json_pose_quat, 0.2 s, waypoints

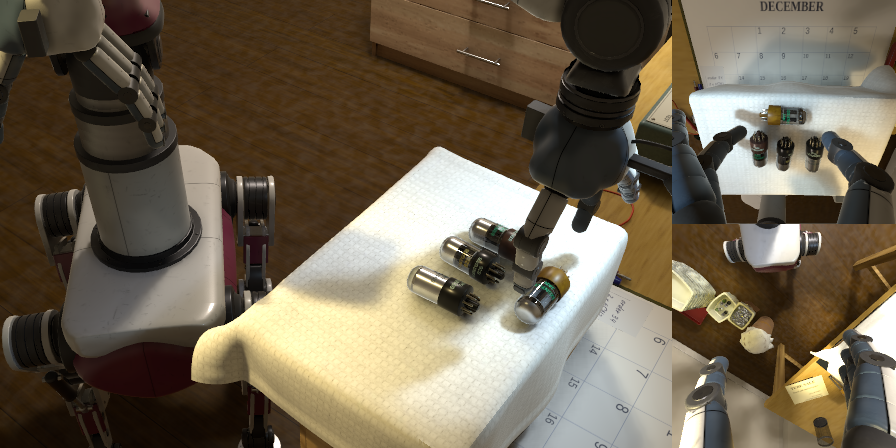R 459 37 326, 0 0 -100, 0 100 0, 126, tips 0 -75 145, 23 74 147, 0 74 147, -23 74 147. L 595 469 245, 0 0 -100, 65 -76 0, 87, tips 0 54 145, 23 -103 129, 0 -51 147, -23 -103 129. Camera 1070 196 717, -74 11 -66, 14 99 0
{"right": {"position": [0.459, 0.037, 0.326], "rotation": [0.000, -0.001, 1.000, 0.000], "gripper": 0.126, "thumb": [0.000, -0.075, 0.145], "index": [0.023, 0.074, 0.147], "middle": [0.000, 0.074, 0.147], "ring": [-0.023, 0.074, 0.147]}, "left": {"position": [0.595, 0.469, 0.245], "rotation": [0.001, 0.938, 0.348, -0.002], "gripper": 0.087, "thumb": [0.000, 0.054, 0.145], "index": [0.023, -0.103, 0.129], "middle": [0.000, -0.051, 0.147], "ring": [-0.023, -0.103, 0.129]}}

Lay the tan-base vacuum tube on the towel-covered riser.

{"left": {"position": [0.596, 0.469, 0.242], "rotation": [0.000, 0.936, 0.353, 0.001], "thumb": [0.000, 0.053, 0.145], "middle": [0.000, -0.052, 0.147]}}
